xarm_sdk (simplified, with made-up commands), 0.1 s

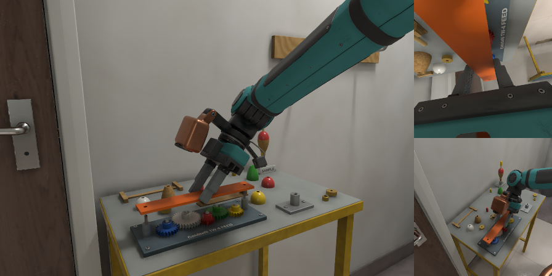R 462 341 73, -34 54 -77, -85 -53 0, 39. Camera -78 287 289, 98 7 -17, 6 -100 -2
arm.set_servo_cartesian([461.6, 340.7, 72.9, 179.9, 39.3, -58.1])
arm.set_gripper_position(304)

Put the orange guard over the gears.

arm.set_servo_cartesian([461.3, 340.5, 69.7, 180.0, 39.4, -58.0])
arm.set_gripper_position(227)
